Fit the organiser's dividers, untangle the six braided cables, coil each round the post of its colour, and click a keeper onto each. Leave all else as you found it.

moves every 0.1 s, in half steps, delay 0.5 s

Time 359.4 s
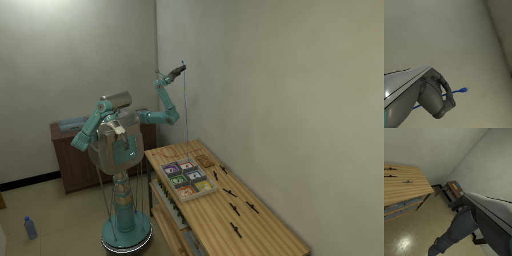C527 R409691568500600500573500431096t515488623i521606624m504606625e347700585 L494615696572442461456505410000t518462607i520449608m507456568e472713700

L527556597492488509500e524536552
L546552605493492512500e527540563
L571548607496498514500e524542569
L594546603497504517500e519544565
L617544584498510518500e513542559
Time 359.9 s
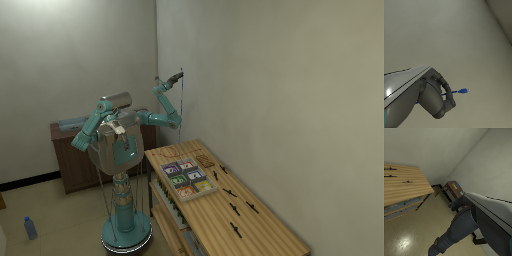C527 R409691568500600500573500431096t515488623i521606624m504606625e347700585 L492632714581444480473496404000t518462607i520449608m507456565e478725707

L636544562498516518500e507540549
L646544533500522519500e503532537
L651544506500526519500e501520522
L650544477501530517500e500512512
L645546448505532515500e499506502
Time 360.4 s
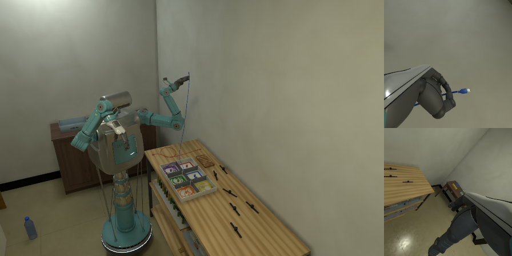C527 R409691568500600500573500432096t515488623i521606624m504606625e347700585 L506644739586452484477490403000t518462607i520449608m507456565e482734721

L636546417504532512500e497500489
L623546392505532510500e498494477
L596540378505532508500e496492472
L569534380502530504500e496492472
L541524406502530501500
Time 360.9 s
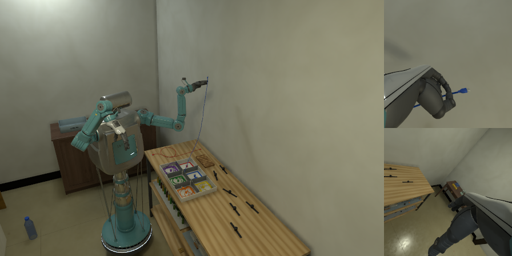C527 R409691568500600500573500431096t515488623i521606624m504606625e347700585 L542656746588466467460485409000t518462607i520449608m507456565e483742730

L522516438501528498500
L509506470501520498500
Li500504497
Lt500497499i500503498m500500501
Lm500500502
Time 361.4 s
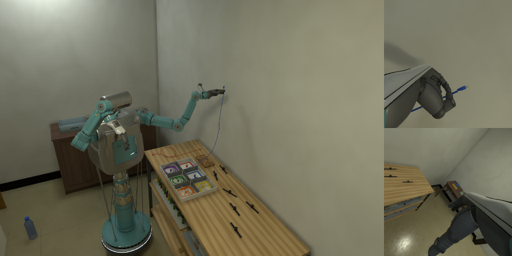C527 R409691568500600500573500431096t515488623i521606624m504606625e347700585 L570667721578474443438484423000t518462607i520449608m507456565e483740725

hold
Lm500500502
hold
hold
hold
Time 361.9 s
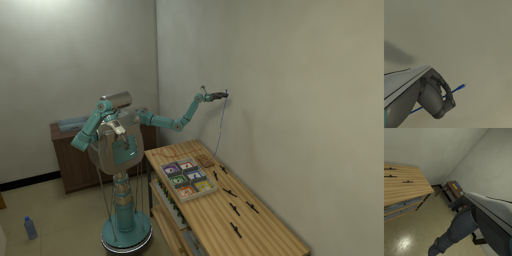C527 R409691568500600500573500431096t515488623i521606624m504606625e347700585 L573669712569474432428485432000t517462607i519449608m507456565e483740725

hold
hold
hold
hold
hold
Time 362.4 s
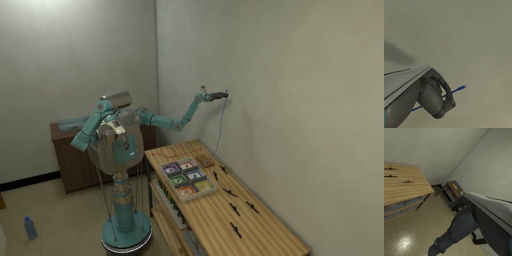C527 R409691568500600500573500431096t515488623i521606624m504606625e347700585 L573669712569474432428485432000t517462607i519449608m507456567e483740725

hold
hold
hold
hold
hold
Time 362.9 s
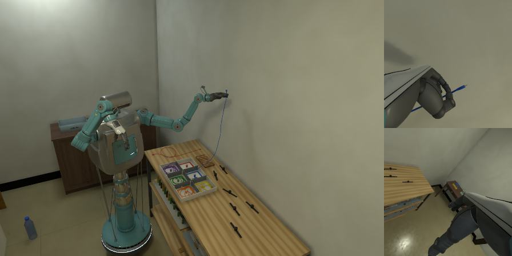C527 R409691568500600500573500431096t515488623i521606624m504606625e347700585 L573669712569474432428485432000t517462607i519449608m507456567e483740725

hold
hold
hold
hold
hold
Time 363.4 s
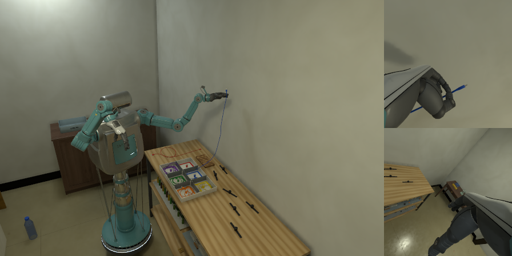C527 R409691568500600500573500431096t515488623i521606624m504606625e347700585 L573669712569474432428485432000t517462607i519449608m507456567e483740725

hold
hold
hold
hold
L500500496500502500500
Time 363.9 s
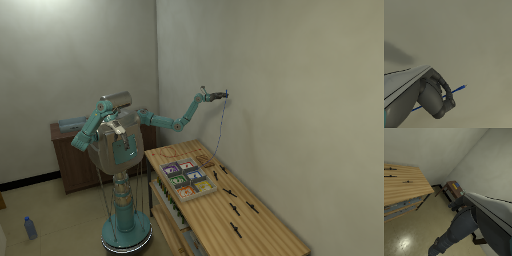C527 R409691568500600500573500431096t515488623i521606624m504606625e347700585 L573669712569474432428485432000t517462607i519449608m507456567e483740725

L504504482499512497500
L506508459499526497500
L507520420499536494500
L501528381499540494500
L477540343499544494500
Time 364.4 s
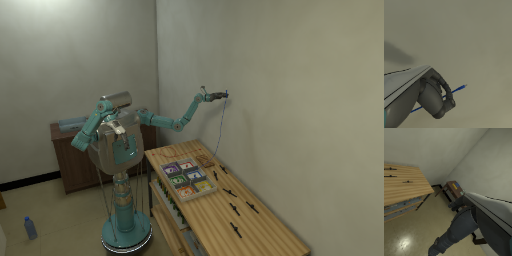C527 R409691568500600500573500431096t515488623i521606624m504606625e347700585 L573669712569474432428485432000t517462607i519449608m507456567e483740725

L449544323500550493500
L416546327501556494500e480544467
L391546349502562492500
L367548376502566492500
L351548399504570490500
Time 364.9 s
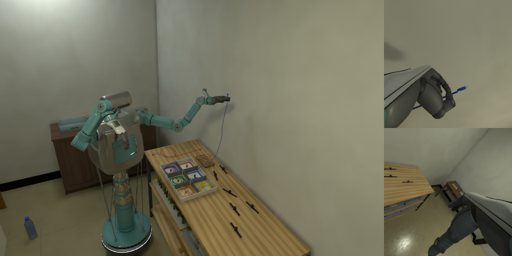C527 R409691568500600500573500431096t515488623i521606624m504606625e347700585 L573673696551472419414487451000t517462607i519449608m507456567e482741724

L337548428503572488500t501496498i501504497m500500499
L331548455501570487500
L331548488499566486500m500500498
L332548514498562485500
L337548543494556482500
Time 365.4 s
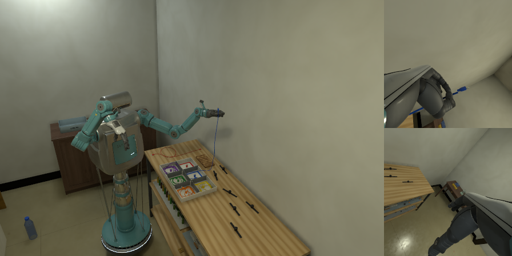C527 R409691568500600500573500431096t515488623i521606624m504606625e347700585 L550685654504471404400493498000t517462607i519449608m507456567e477752715

L348548568490548482500m500499499
L363548597486536484500
L380546619483524485500e431582551
L405544643482514487500e424576559
L432544660480504487500e421566567
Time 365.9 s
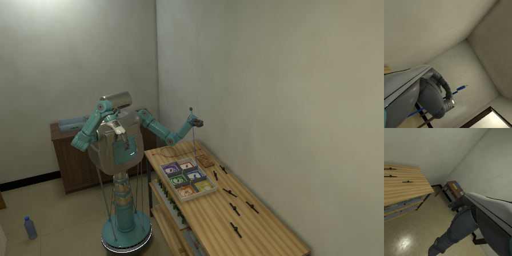C527 R409691568500600500573500431096t515488623i521606624m504606625e347700585 L505697644447474419416503554000t518462607i519449608m507456566e470769717

L464542673480494490500e427554570
L492540678481486493500e437540564
L518542678483480497500e449526560
L539544674486474501500e463514557
L560546670489470507500e479504557
